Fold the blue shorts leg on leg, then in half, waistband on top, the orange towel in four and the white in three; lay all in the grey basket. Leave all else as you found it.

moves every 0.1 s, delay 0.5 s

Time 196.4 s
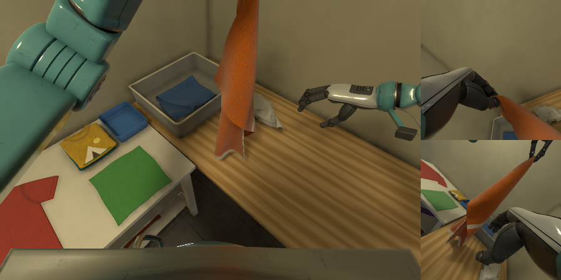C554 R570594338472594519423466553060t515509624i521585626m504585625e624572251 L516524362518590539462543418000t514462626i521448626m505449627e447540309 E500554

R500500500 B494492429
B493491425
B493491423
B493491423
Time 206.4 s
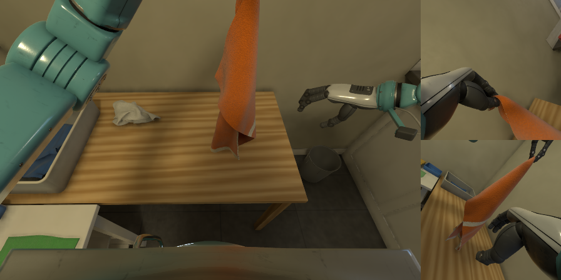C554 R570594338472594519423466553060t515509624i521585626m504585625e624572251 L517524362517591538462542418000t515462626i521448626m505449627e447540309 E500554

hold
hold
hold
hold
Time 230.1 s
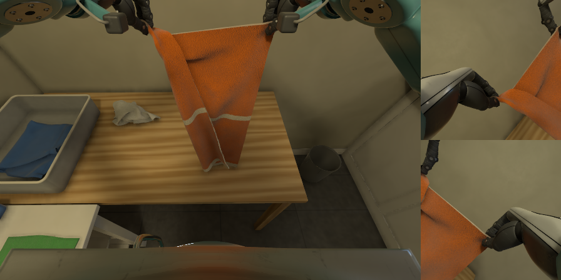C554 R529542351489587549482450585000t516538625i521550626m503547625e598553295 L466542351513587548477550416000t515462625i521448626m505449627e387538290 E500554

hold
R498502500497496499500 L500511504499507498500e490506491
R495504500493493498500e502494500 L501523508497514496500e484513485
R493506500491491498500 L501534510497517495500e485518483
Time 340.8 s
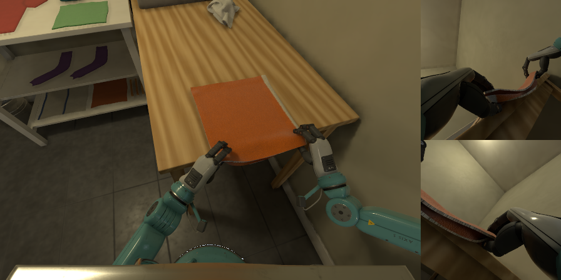C557 R564615328478541589490409540012t516534623i521560625m504561625e622577237 L508615311559541570474591469026t515474625i521433625m504433625e436610211 E500557

Rt500502500i500498500m500499500 L500501500t500495500i500503500m500502500
R499501499t501511497i500493498m500496498 L499502500t500493500i500505500m500505500
Rt502520493i500487495m500493497 L499502499t500493500i500505500
R499501499t503526489i499483493m500490496 L499503499t500494500i500505500m500505500
R499501499t502523490 L500503499t500494500i500505500m500505500
R499502499 L500502499t500494500i500505500m500505500
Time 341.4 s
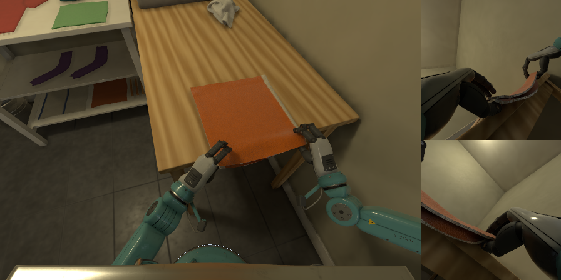C557 R564615328478541589490409540015t515532624i521561625m504562625e622577237 L508615311559541570474591469026t515474625i521433625m504433625e436610211 E500557

Rt503523490 L499502499t500494500i500505500m500505500
Rt503524490i500484494 Lt500494500i500506500m500505500
Rm501493498 Lt500492500i500506500m500505500
Ri500483493m501493497 Lt500491499i500508499m500506500
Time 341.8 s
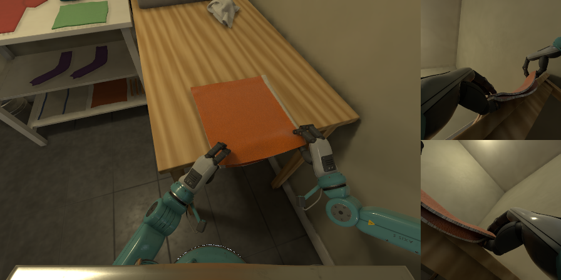C557 R564615327478541589490409540005t516537623i521557624m504557624e622577237 L508616311559541570474591469014t515467625i521438625m504438625e436609211 E500557

Rt503525489m501492497 Lt500496498i500510498m500507499
Ri499483493 Li499506498m500508498
Rm500492497 L500501500t500486496i499509497m500505497
Lt502471492i498514495m500507496
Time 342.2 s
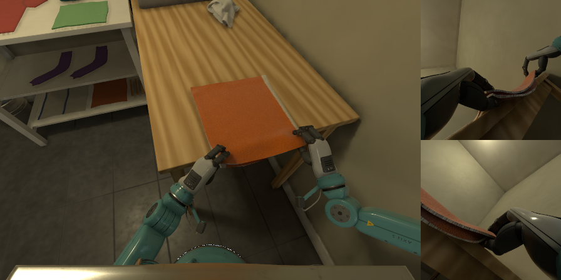C557 R564616327478541589490409540005t516537623i520557624m504556624e622577237 L508617311559541570474591469005t515462626i521442626m504443626e436609210 E500557

Rt502526489 Lt503460486i498519492m501509495
L500500500t504458483i498522490m501512494
hold
Ri497483492m500491496 Li498524489
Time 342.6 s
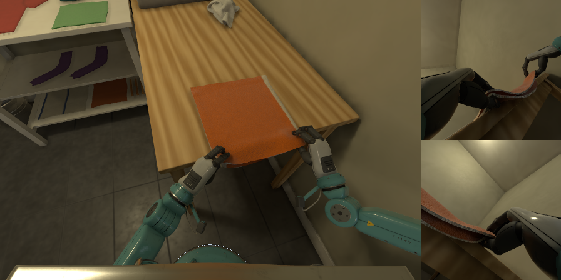C557 R564616327478541589490409540004t517537623i522556625m505556624e622577237 L508617311559541570474591469004t515465627i522447627m504447627e436609210 E500557

Rt502527488
R500499500i498482492 L500499500
R499495503496500499500 L499495503496500499500
R499490506493500498500 L498490506492500497500
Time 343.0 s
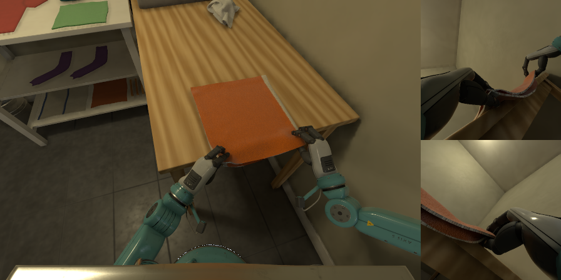C557 R564616327478541589490409540004t517537624i522556625m504556624e622577237 L508617311559541570474591469001t515461627i521445627m504446627e436609210 E500557

R498484509491500497500 L497485508491500497500
R498482510490500497500 L497482510491500497500
R497481512490500498500 L496480512490500497500
R497480514491500498500 L496479513490501497500
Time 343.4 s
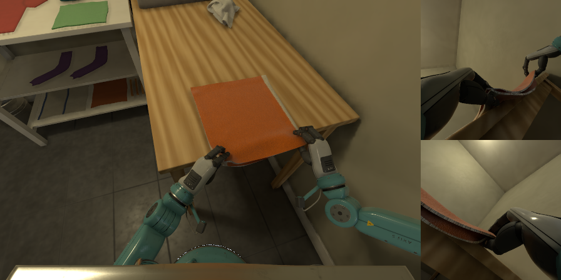C557 R564615327478541589490409540004t515537623i518556625m504555624e622577237 L508617311559541570474591469001t515461626i521445627m504445627e436609210 E500557

R497479515491500497500 L495479514491500497500
R497479515490500497500 L495479516491500497500e469491544
R496480516490500497500t504528488 L495479516491500497500e469487548
R496481517490500497500 L494480517491500498500e473484547
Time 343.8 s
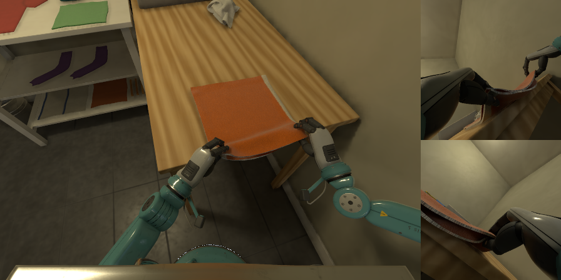C557 R563610330480552583487415551004t514536624i517556625m504555624e625572238 L507611314560547565477588458001t515461626i521445627m504446627e429610216 E500557

R496484517490500498500 L494484517490500498500e478483542
R496486516490500498500 L495485517490500497500e481481539
R495487517490500497500 L495487517490500497500e483479537
R495488518490500497500 L495487518490500497500e484476536
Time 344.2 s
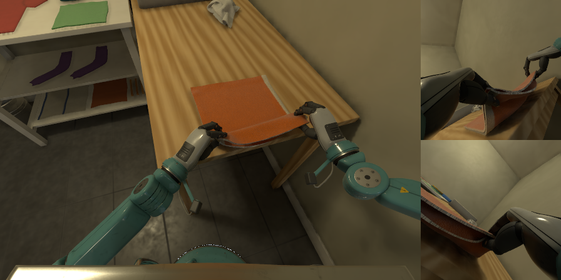C557 R562602336482564575484423562004t515536624i517555624m504554624e627566241 L505603319563553557481582446001t515461626i521445627m504446627e416608233 E500557

R495489519490500497500 L495488519490500497500e482468540
R494490520490500497500 L495489520490501497500e478454547
R494491521490500497500 L494490521490501498500e477440551
R494491522489500498500 L493491523490500498500e482431549
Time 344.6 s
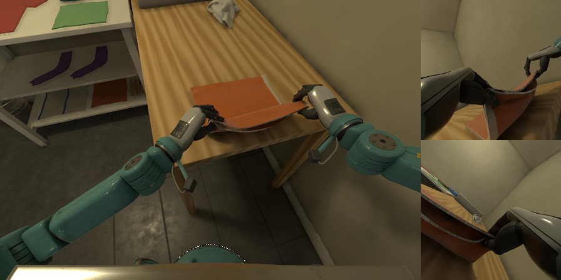C557 R560595343485574565481433572004t515535624i517555624m504554624e627562248 L503596326565558549484574435001t514461626i521445627m504446627e406601251 E500557

R494492522489500498500 L493491523490500497500e489428543
R494493521490500497500 L492492523490500497500e496429535
R494495520490500497500 L492494522490500497500e502436527
R494496520490501497500 L493496521490500497500e506447519
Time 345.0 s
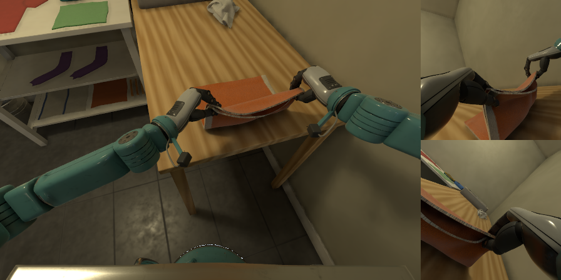C557 R558591351488583554478445581004t515535624i517555624m504553623e625559258 L502591334568561540486564425001t514461626i521445627m504446627e399588268 E500557

R494499519492500498500 L494499520491500498500e507466512
R494501519494500499500m501494498 L494501519493500499500e505481507
R495505519495500499500 L494506518494500499500e505490505
R495508519495500498500 L494508520495500499500e507494505
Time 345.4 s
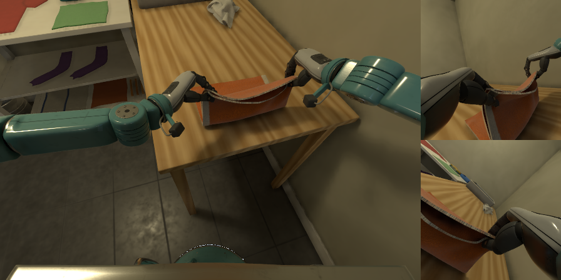C557 R555588359492591541476459588004t515535624i517554624m504553623e620556269 L499588343570564531488554416001t514461626i521445627m504446627e394559286 E500557

R494510519496500498500t503530487 L494510520495500499500e508497505
R494512519496501499500i502484493 L495512519495500499500e508500505
R495513519495501499500 L495514519495499499500e508502505
R495513518495500498500 L494515519496499499500e509505505
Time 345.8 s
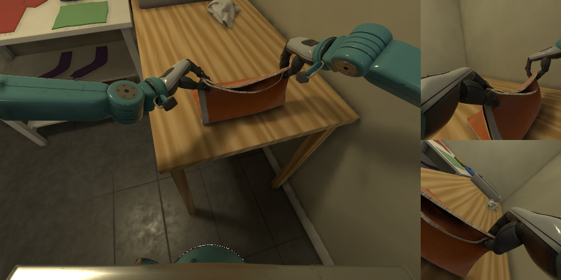C557 R553588367495595529475470592004t515534624i517554624m504552623e613553279 L496587351572565523490543410000t514461626i521446627m504446627e396544292 E500557

R495513517495500498500 L495515518496500499500e509507504
R496513515496500499500 L495514516495500499500e508509503
R497514514496500499500 L496514514495500498500e508510503
R497513512495500498500 L496513513495500498500
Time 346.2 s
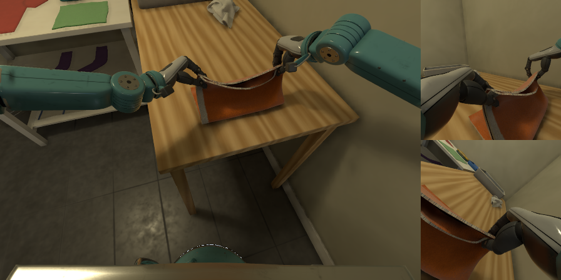C557 R551592375497597523475477594004t515534625i517553624m504552623e606554286 L494592359574565518491537407000t514461626i521446627m504446627e399543294 E500557

R497510510495500498500 L497511510495500499500
R498508508495500499500 L497509507495500499500
R499505504 L498505504
hold
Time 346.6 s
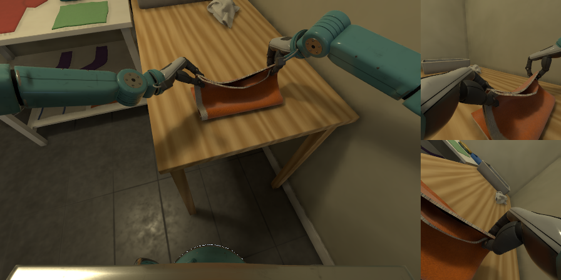C557 R549598383499599515474485596004t515534625i517553624m504552623e595554293 L491598368575565514492530405000t513461626i521446627m504446627e403547296 E500557

R500500500 L500500500
hold
hold
hold
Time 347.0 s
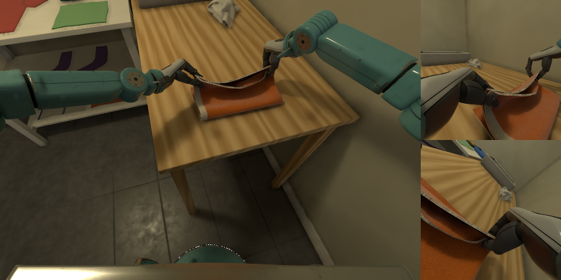C557 R548602386501600508474492596004t515534625i517553624m504552623e590554296 L490602371576564509492524403000t513461626i521446627m504446627e405550296 E500557

R501500498 L501500499 B501500501
R503500496 L503500497 B503501501
R505500494500501499500 L504500495 B505501502
R506500492 L505500493 B507502503
R508500489499501500500 L507500491500501500500 B509502505
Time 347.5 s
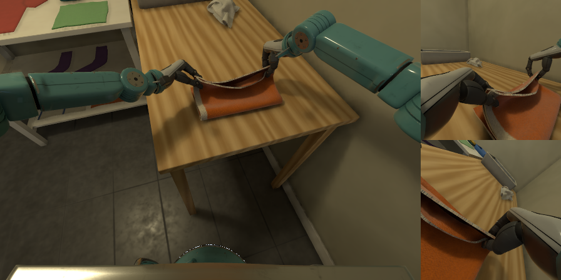C557 R547603386501600508474493596004t515534625i517553624m504552623e589554296 L490603371576564509492523403000t513461626i521446627m504446627e405551296 E500557

R509500487 L509500489 B511503505
R510501486500501500500 L509500488499502500500 B512503506
R511501484500501500500e519498489 L510500487 B513504506
R511500483500502500500 L511500486500501500500 B514504507
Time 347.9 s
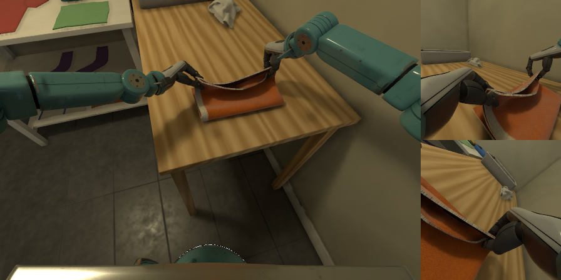C557 R549603385502600508475493596004t515534625i517553624m504552623e591554295 L491603370576564509492523403000t513461626i521446627m504446627e406550296 E500557

R512499483 L511500485500501500500 B515504507
R512500482499501500500 L511501485500502501500 B515504507
R512500482499501500500 L511500485 B515504507
R512500482 L511499485500502500500 B514504507
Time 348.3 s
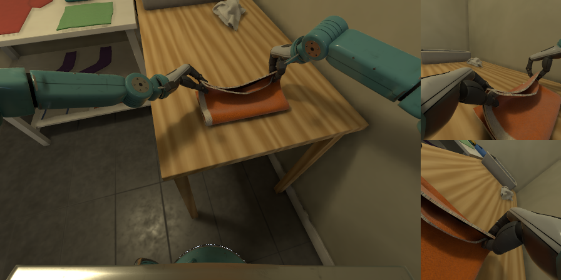C557 R553603379502600508476493597004t515534625i517553624m504552623e597555290 L495603365577564507490522403000t513461626i521446627m504446627e406548297 E500557

R511500483500502500500 L510500485 B514504507
R510500484 L510499486 B513504507
R509500485 L509500488500501500500 B512503506
R508500487499501500500 L507500489 B510502505
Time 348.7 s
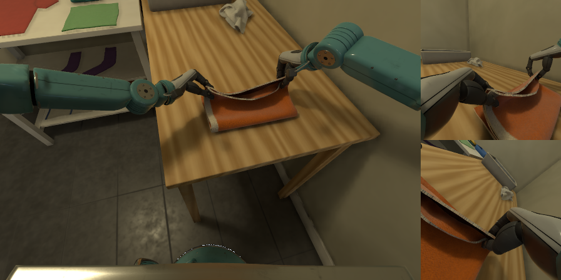C557 R558603371502600508478493597004t515534625i517553624m504552623e605554285 L500603359576564506489523403000t513461626i521446627m504446627e407545297 E500557

R507500489 L506500490500501500500 B509502504
R506500491 L505500492500501500500 B507502503
R504500494 L503500495 B505502502
R503500496 L502500497 B503501502
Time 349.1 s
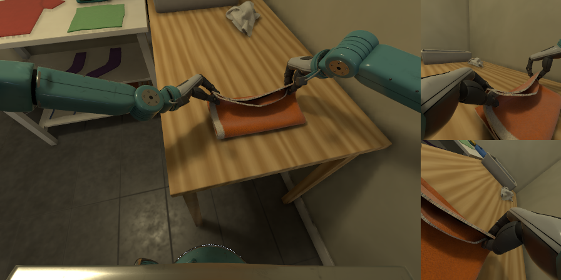C557 R562603364502600508480492598004t515534625i517553624m504552623e612554279 L504603352577564505487523403000t513461626i521446627m504446627e409543298 E500557

hold
hold
hold
R500500502495500499500 L500500501495500499500
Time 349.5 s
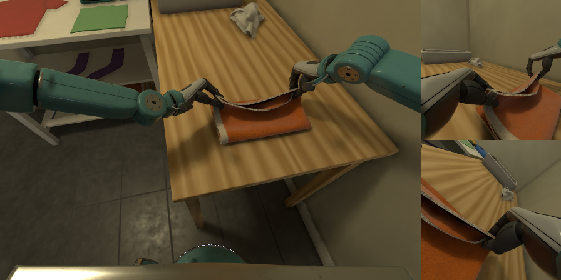C557 R565603360502600508481493598004t515534625i517553624m504552623e615554276 L507603349577564504486523404000t513461626i521446627m504446627e410542299 E500557

R500501503490500498500 L499501503490500498500
R500501504488500498500 L499501504487500497500
R500502505488500498500 L499502504487500497500e504493502
R501502505489501497500t503531487 L499502504487501498500e506493503
R501502505489501497500 L498503506487501498500e505496502
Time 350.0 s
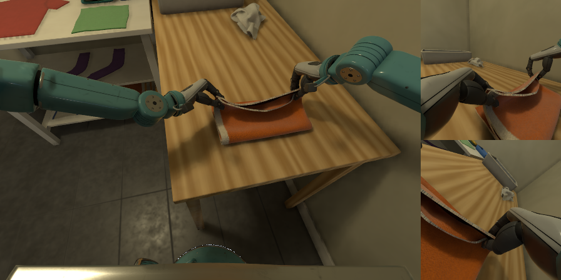C557 R565603359502600507481493598003t515534625i517553624m504552623e616553275 L507603348577564504486523404000t513461626i521446627m504446627e410542300 E500557

R501502506488500497500 L498503506487500498500e503499501
R501502506488500497500 L499503505488500498500e503502501
R501503505488500497500m500495498 L499503505488500497500
R501503505489500498500 L498503505487500497500
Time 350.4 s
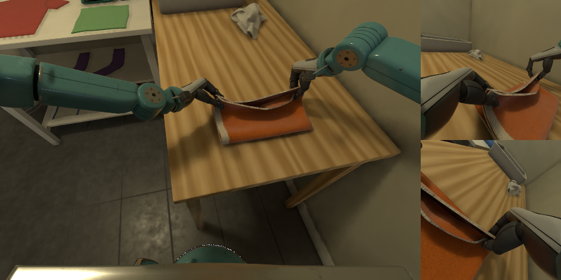C557 R565603360505600492481509598003t515534625i517553624m504551623e611552281 L507603349579561494486507401000t513461626i521446627m504446627e411541300 E500557

R501503505489500498500i503485494 L498503505487500498500e502509500
R501502505488501497500t503532486 L499502504488500498500
R501502504488501497500i501484493 L498503504488500498500
R500501503490500497500i496485493m501494498 L499501503488500498500
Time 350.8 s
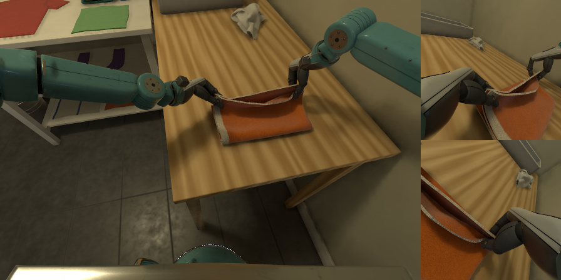C557 R566604362508597475482526595003t515533625i517552624m504551623e603550288 L507604351581556482486489402000t513461626i521446627m504446627e412540301 E500557

R500501502494500498500t501533486 L499501502492500498500e501509499
hold
R500500500i494487494
hold
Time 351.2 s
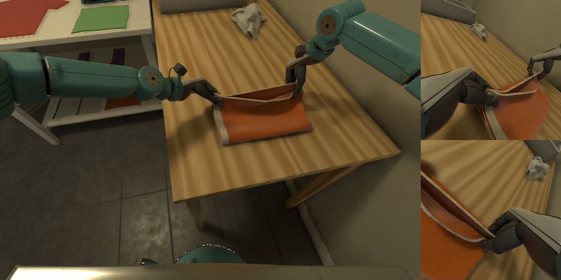C557 R566605363511590459483542589003t518533625i523552624m504551623e593549295 L506605353583549472485472405000t512461626i521446627m504446627e413544301 E500557

Ri494486494
Ri498484493
Rt502533486
Ri501483492m500494497
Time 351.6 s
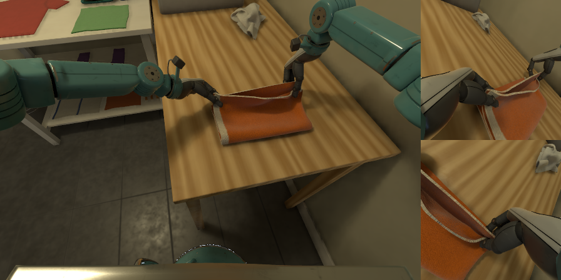C557 R566605364513586450485551584003t519533625i527550624m505551624e585548299 L506606353584543467484461409000t512461626i521447626m504446627e414547300 E500557

hold
hold
hold
hold
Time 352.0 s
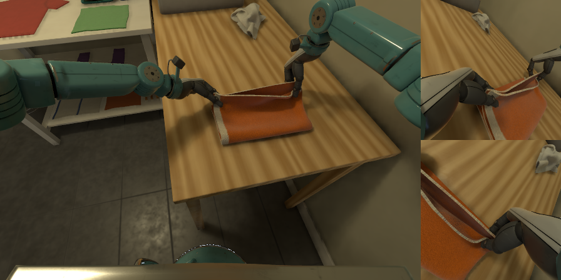C557 R566605364513586451485551585003t516534625i518552625m505551623e586548299 L506605353584543467484462409000t512461626i521447626m504446627e414547300 E500557

hold
R500502501498500500500 L500502501498500500500
R500505503 L499504502496500500500
R499507504498500500500 L499506503495501499500e504512499
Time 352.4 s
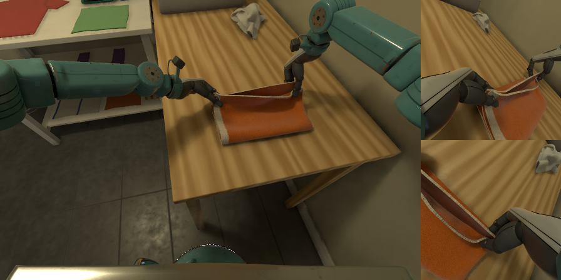C557 R566605364514586451485551585003t517534625i521552625m505551624e586548299 L506606353584543467484462409000t512461626i521447626m504446627e414547300 E500557

R500509505497500500500 L499508503495501499500e503516497
R499509505497499499500 L499509503495500499500e504515498
R499508505498499499500 L498508504495500499500e505512499
R500507505498500499500e459495507 L498506504496500499500e505510499
R500506502e447492507 L499504503496500500500e505508499
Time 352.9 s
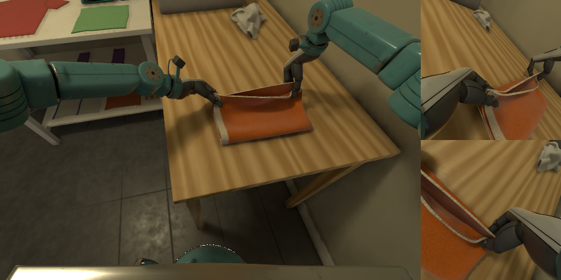C557 R566607364513585449485553584003t517534625i521552625m505551624e583548300 L506606354584542466484459410000t512461626i521447626m504446627e415548300 E500557

R500503499499500499500e462494503 L499503501497500500500e503505499
Re485498501
hold
hold
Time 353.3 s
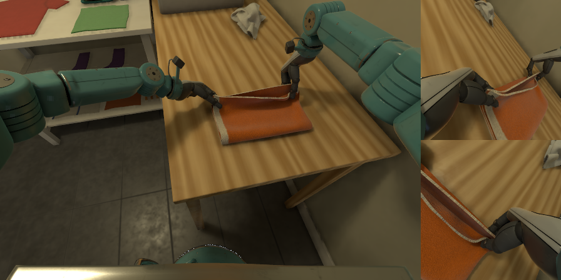C557 R566610366514583446485556581003t517534625i521552625m505551624e574548302 L506609355585537462483453414000t512461626i521447626m504446627e417554300 E500557

R500499499
hold
hold
hold
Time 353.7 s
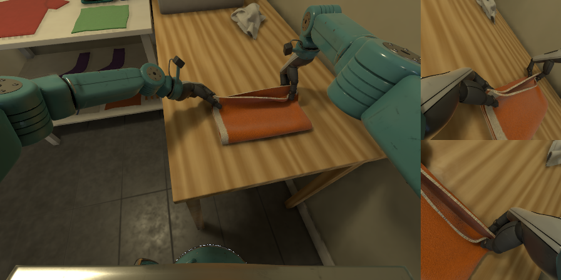C557 R566611366515582444485557581003t517534625i521552625m505551624e559546304 L506610356585536461483450415000t512461626i521447626m504446627e418557300 E500557

hold
hold
Lt507463484i498522489
Rt501522491i499493496m499501499 Lt505475491i499512495m500505496
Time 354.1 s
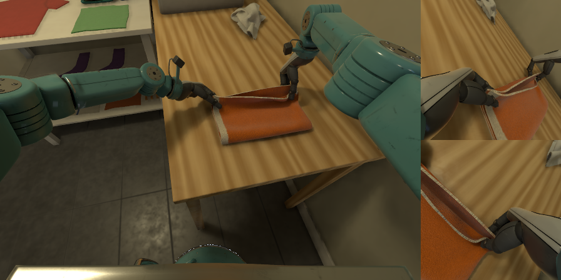C557 R566611366515582445485557581003t517534625i521552625m505551624e557545304 L506610356585536462483450415000t512461626i521447626m504446627e418557300 E500557

Rt499500497i500511500m499513501 Lt503501498i500492500m500490499
Rt498484499i500524501m499524502 Lt503518499i500482499m500484499
Rt498480499m500522501 Lt504517499i499481500m500486499
Rt499481500i500519500m500516500 Lt502521498i499482498m500486499
Rt500492500i500507500m500506500 Lt500510499i500492499
Rt500499501i500504500 Lt499504500i500498500m500493500
Lm500495500
Rt500501500i500503500 Lt500499500
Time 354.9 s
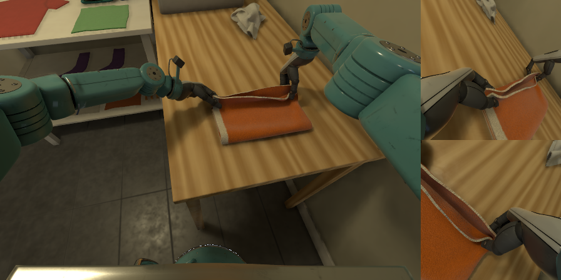C557 R566611366515582444486557581015t516532624i521562625m504563625e557545304 L506610356585536461483450415009t514463625i521440626m504438626e418557300 E500557

Li500501500m500498501
hold
Lm500500501
hold
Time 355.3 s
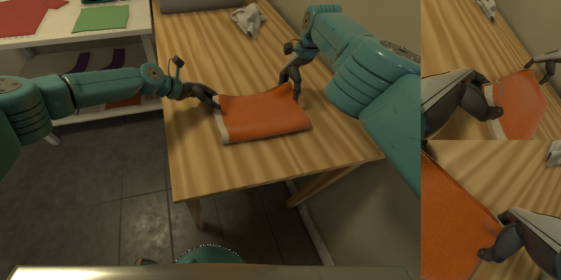C557 R566611366515582444486557581047t515515624i521577625m504577625e557545304 L505610356585536461483450415042t515482624i521424625m504425625e418557300 E500557

hold
Lm500500501
Lm500501500
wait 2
Lm499501500
hold
R500497502e515502499 L497500503
R500494502m499501500e524502499 L494500506
R501491501e522499499 L492499508
R500488500500500501500i500499500m500499500 L491498509e500505498
R499485500i500498500m501499500 L490497508e499505498
